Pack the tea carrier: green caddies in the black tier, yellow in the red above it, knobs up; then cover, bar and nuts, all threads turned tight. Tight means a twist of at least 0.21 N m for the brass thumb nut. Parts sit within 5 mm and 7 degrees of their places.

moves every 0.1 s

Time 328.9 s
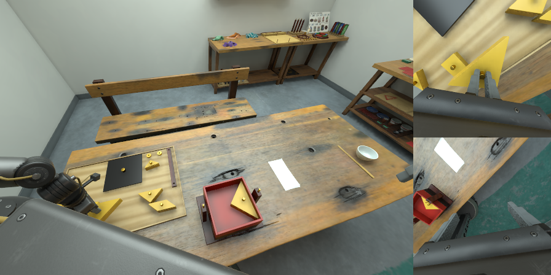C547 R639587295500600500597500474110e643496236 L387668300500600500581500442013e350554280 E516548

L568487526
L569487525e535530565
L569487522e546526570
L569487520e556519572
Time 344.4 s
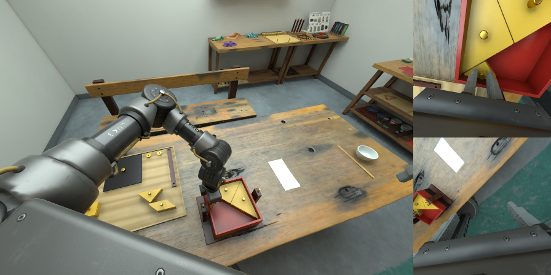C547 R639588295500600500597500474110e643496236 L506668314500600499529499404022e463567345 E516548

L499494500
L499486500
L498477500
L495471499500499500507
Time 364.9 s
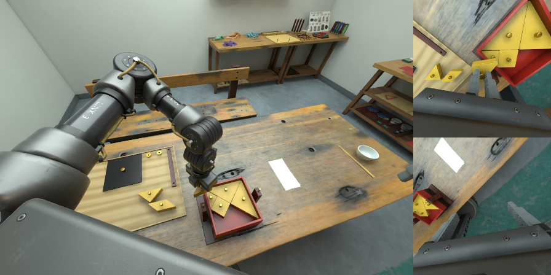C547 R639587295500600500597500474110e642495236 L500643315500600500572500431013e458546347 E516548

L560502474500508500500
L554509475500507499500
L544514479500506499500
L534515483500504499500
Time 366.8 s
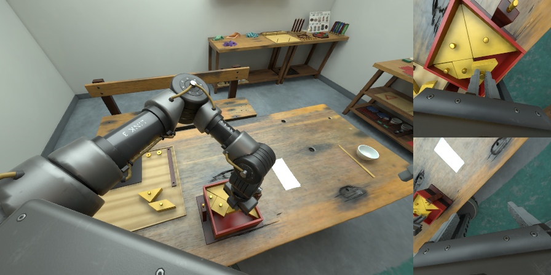C547 R639586295500600500597500474110e642495236 L530653301500600500563500422013e488555336 E516548

L499513500
L499516500
L500517500e503511497
L500517500
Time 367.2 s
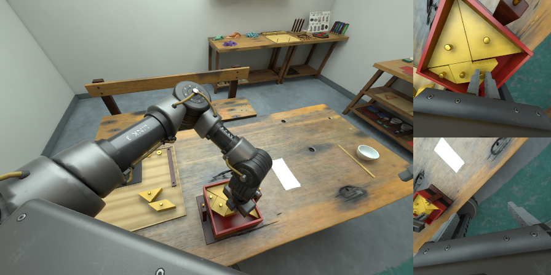C547 R639586295500600500597500474110e642495236 L530659301500600500562500422013e489560336 E516548

L500515500
L499514501
L499513501
L499511502
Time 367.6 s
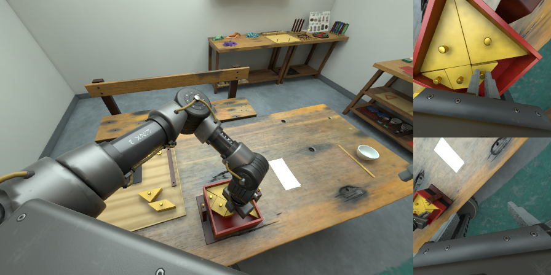C547 R639586295500600500597500474110e642495236 L530665302500600500562500422013e489564335 E516548

L499507502
L500504501
hold
hold
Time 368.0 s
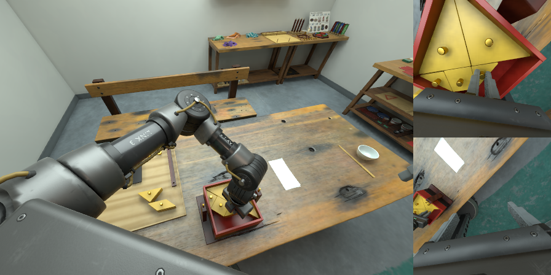C547 R639586295500600500597500474110e642495236 L530666302500600500562500422013e489566335 E516548

hold
L500500500
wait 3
L500500500500500500510
L500500500500500500509
hold
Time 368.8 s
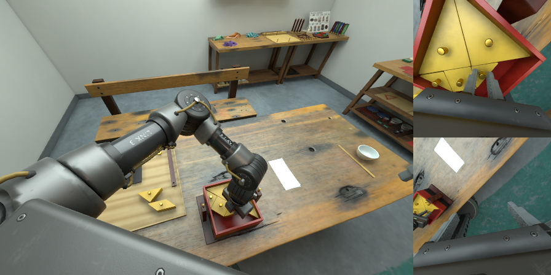C547 R639586295500600500597500474110e642495236 L530666302500600500562500422022e489566335 E516548

hold
L500498500
L499495500
L499490500
L498484501
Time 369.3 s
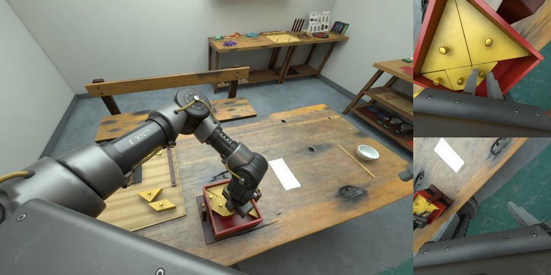C547 R639586295500600500597500474110e642495236 L529664302500600500562500422022e488564335 E516548

L496482503500499500507
L490486508500496500500
L481492513500494501500
L471494520500492501500
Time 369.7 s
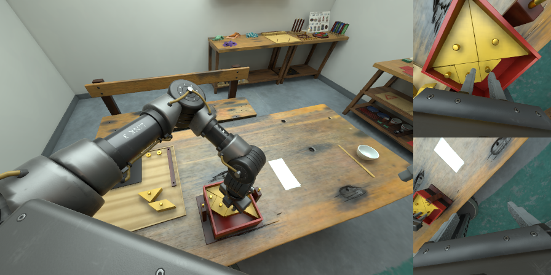C547 R639586295500600500597500474110e642495236 L525659305500600500566500425029e484560338 E516548

L462494524500490500500
L452495527500487500500
L445496526500484500500
L440498523500483500500e437493517
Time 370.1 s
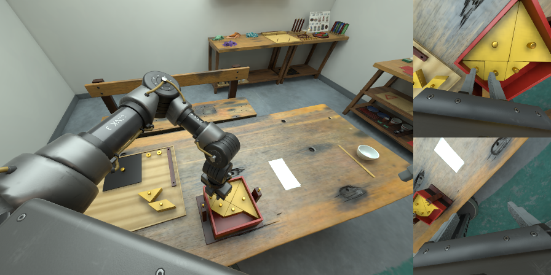C547 R639586295500600500597500474110e642495236 L510657313500600500576500435029e464558346 E516548

L439501518500483500500
L438506512500484500500
L437512505500483500500
L437516499500483501500
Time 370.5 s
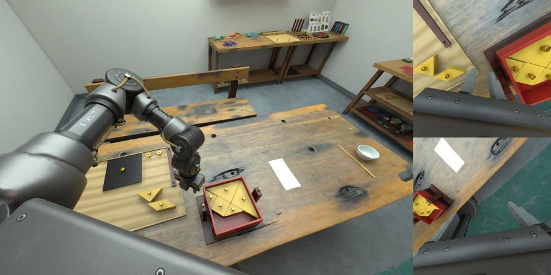C547 R639586295500600500597500474110e642495236 L485658320501600500589500454029e438559348 E516548

L437517495499484501500e437513492
L440518490499485500500e436516486
L447518488500487500500e438522481
L456518486500489500500e446523479
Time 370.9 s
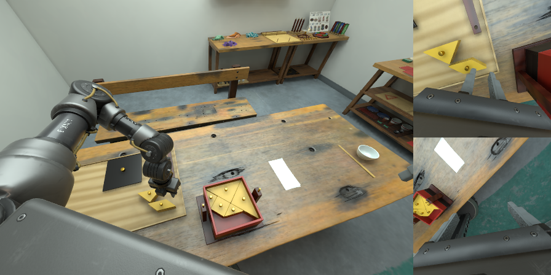C547 R639586295500600500597500474110e642495236 L458666316500600500597500477029e412566343 E516548

L467517489500492500500e461518481
L479517492500494500500e475516485
L487515495e486512490
L495508498
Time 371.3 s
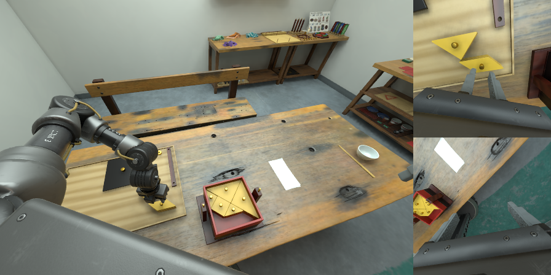C547 R639586295500600500597500474110e643495236 L448673312500600499599500486029e400572336 E516548

hold
hold
hold
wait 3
L501508500
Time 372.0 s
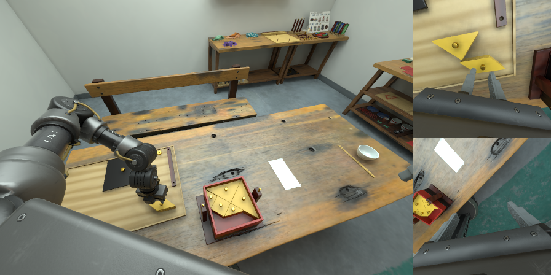C547 R639586295500600500597500474110e642495236 L448673312500600500599500486029e399572336 E516548

L501517499
L501523499
L500524500501500500500
L500519500
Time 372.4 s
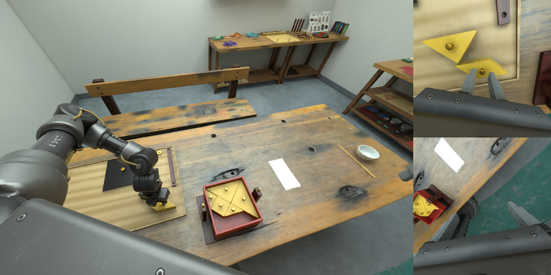C547 R639586295500600500597500474110e642495236 L448680312500600499599500486029e400578335 E516548

L500512500
L500506500
hold
hold
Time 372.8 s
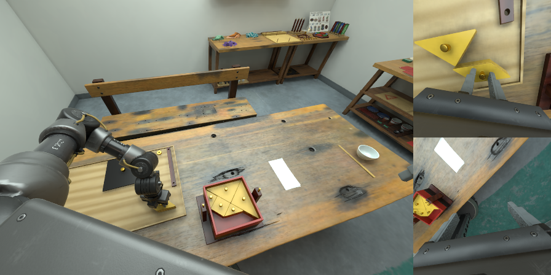C547 R639586295500600500597500474110e642495236 L448685312500600500599500486029e400581334 E516548

hold
L500499500500500500472
hold
hold
hold
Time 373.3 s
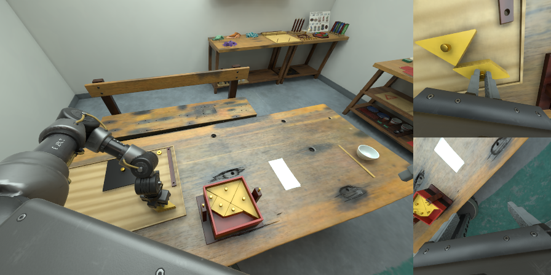C547 R639586295500600500597500474110e642495236 L448685312500600500599500486013e400581334 E516548

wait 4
L500495500
L500488500
L500477500
L501469500
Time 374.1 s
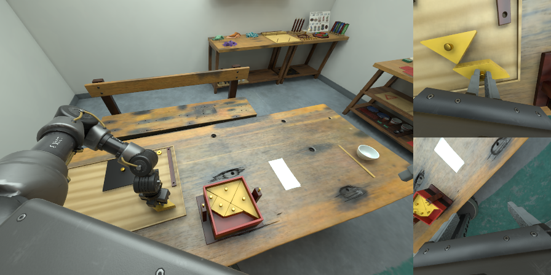C547 R639586295500600500597500474110e642495236 L448680312500600500599500486013e400578335 E516548

L505464501e509474511
L512464503
L522466506
L533467508
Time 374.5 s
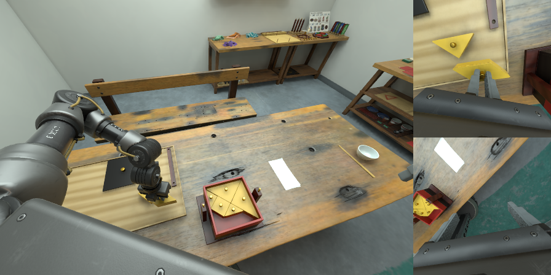C547 R639586295500600500597500474110e643495236 L453666313500600501599500486013e406568340 E516548

L544467508500499501500
L553466508
L561467505e569468515
L565468501e570469509
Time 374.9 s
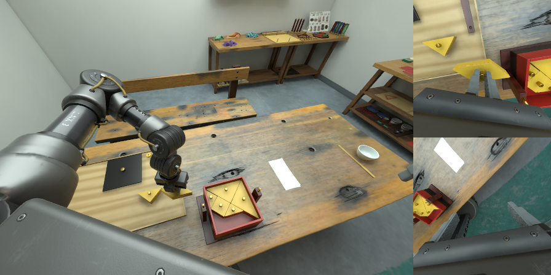C547 R639587295500600500597500474110e643495236 L473653317500600500599501487013e429557348 E516548

Re500501499 L565472496e567473502
L564475492500499499500e564477497
L563480487
L562485483
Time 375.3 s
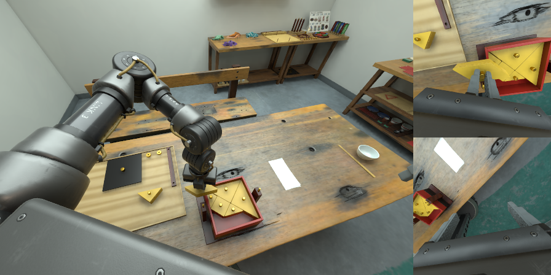C547 R639586295500600500597500474110e642495236 L499642314500600501599500488013e457546347 E516548

L560497477
L559505473
L554511471500499500500
L547513471
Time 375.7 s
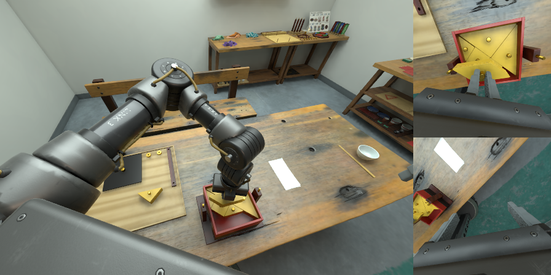C547 R639586295500600500597500474110e642495236 L523643305499600500599501489013e481549340 E516548

L538513473e542513477
L529514477e533511479
L519514484
L511514490
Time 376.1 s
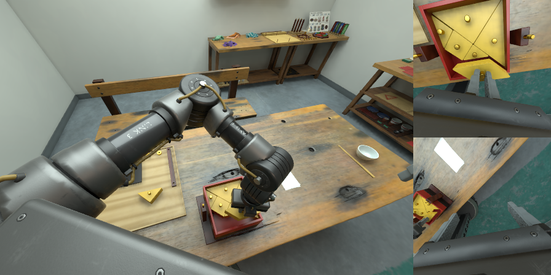C547 R639587295500600500597500474110e642495236 L536649295499600500599501489013e496555332 E516548

L505510496
hold
hold
hold
hold
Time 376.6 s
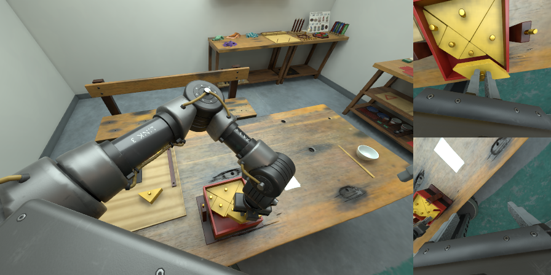C547 R639587295500600500597500474110e643495236 L538652294500600500599500489013e497557331 E516548

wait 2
L499501500
L498503500
L498506499
L499510500
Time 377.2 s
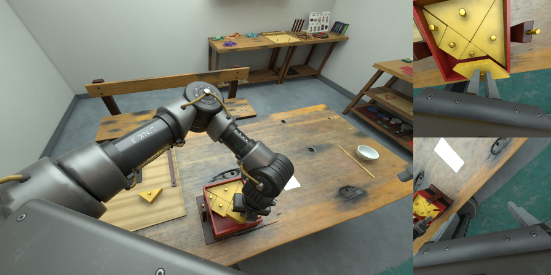C547 R639587295500600500597500474110e643495236 L537653294500600500599500489013e497558331 E516548

L500513500
L500515500
L500516499
L499517500
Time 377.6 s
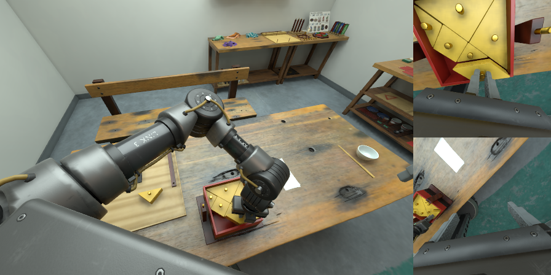C547 R639587295500600500597500474110e642495236 L537659294500600500599500489013e497562330 E516548

L500516499
L501514500
L501512499
L501509500
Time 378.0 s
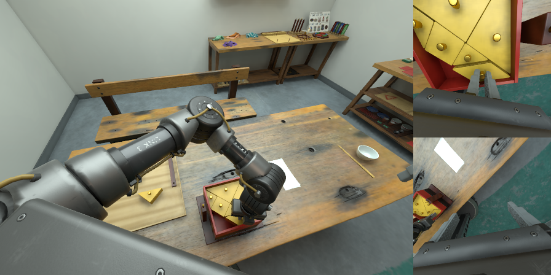C547 R639587295500600500597500474110e643495236 L538665294500600500599500489013e498567329 E516548

L501506500
L500504500
L500502500
hold
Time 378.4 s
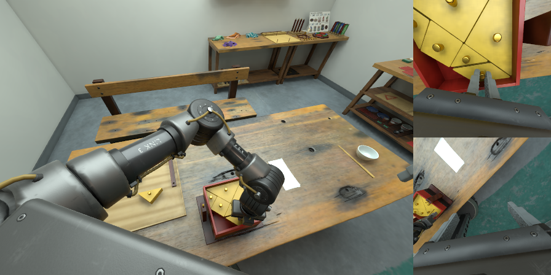C547 R639587295500600500597500474110e643495236 L538667294500600500599500489013e498569328 E516548

hold
L500501500500500500510
L500501500500500500508
hold
hold
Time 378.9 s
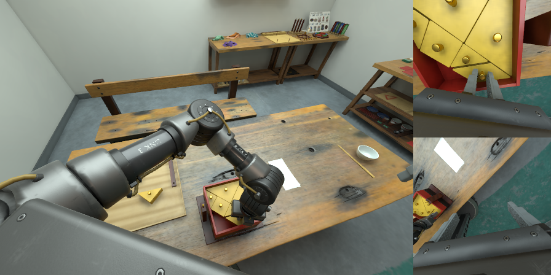C547 R639587295500600500597500474110e642495236 L538667294500600500599500489021e498569328 E516548

L500497500
L500492500
L499485500
L498478500
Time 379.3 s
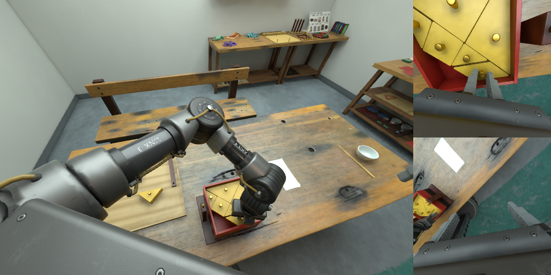C547 R639587295500600500597500474110e642495236 L538664294500600500599500489021e498567329 E516548

L494474501500500500507
L487473504
L475474508e480477517
L464475511499500500500e473477520
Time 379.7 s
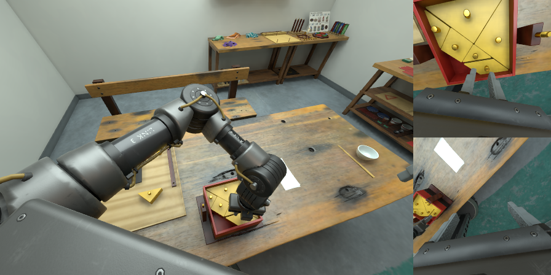C547 R639587295500600500597500474110e642495236 L533654296500600501599500489028e493559333 E516548

L453476514
L441478517
L433482520
L430488522
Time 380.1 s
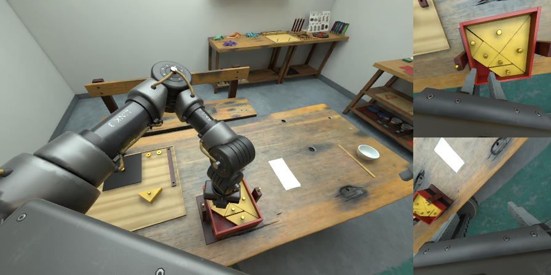C547 R639586295500600500597500474110e642495236 L511644302501600500599499489028e474550343 E516548

L428498522e429494520
L428511522
L427521521
L428525521
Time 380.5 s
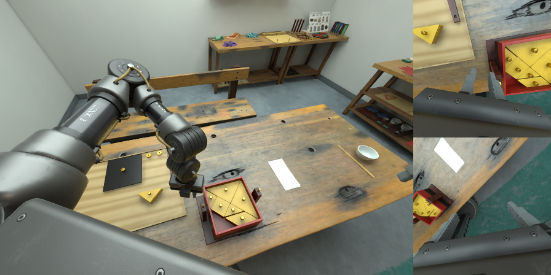C547 R639587295500600500597500474110e642495236 L482648310500600500599500489028e442553349 E516548

L429525522
L428526521
L431527520501501500500e408514470
L436526519
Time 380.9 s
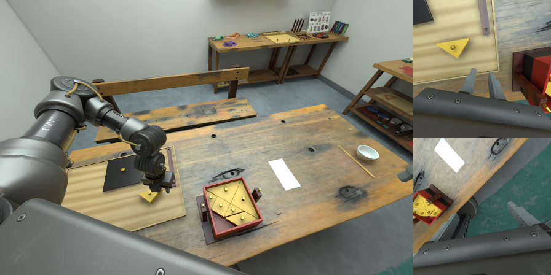C547 R639587295500600500597500474110e643496236 L457657317500600499599500489028e404561340 E516548

L445525517
L455525514
L467526510
L479526507
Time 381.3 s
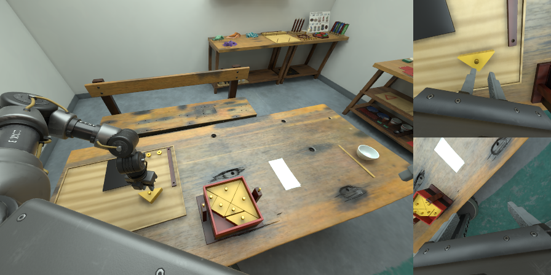C547 R639586295500600500597500474110e643495236 L434668324500600500599500488028e383564327 E516548

L489520504
hold
L499502500
hold
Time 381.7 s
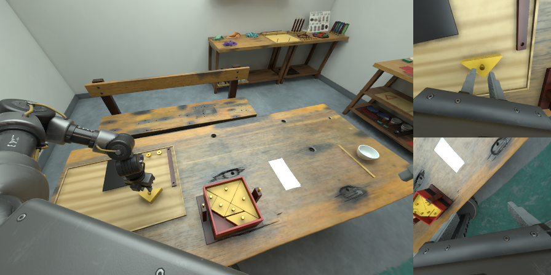C547 R639586295500600500597500474110e642495236 L431674325500600500599500488028e381567325 E516548

hold
hold
hold
hold
L501508500
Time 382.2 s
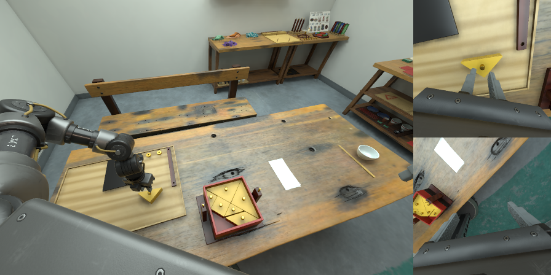C547 R639586295500600500597500474110e642495236 L431674325500600500599500488028e381567325 E516548

L501516500
L500522500e508511503
L500523500
L500519500500500500500
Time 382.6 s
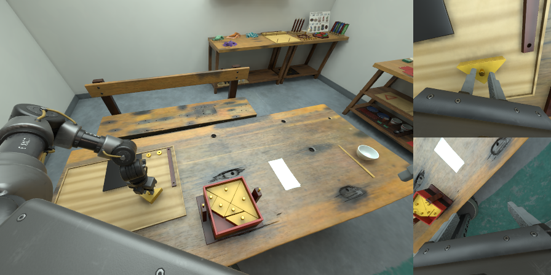C547 R639587295500600500597500474110e642495236 L431683325500600500599500488028e383571326 E516548

L500512499
L500505500
hold
hold
L500500500500500500472
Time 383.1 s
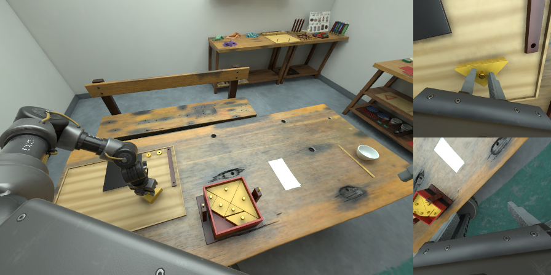C547 R639587295500600500597500474110e642495236 L431685325500600500599500488028e384574326 E516548

hold
hold
hold
hold
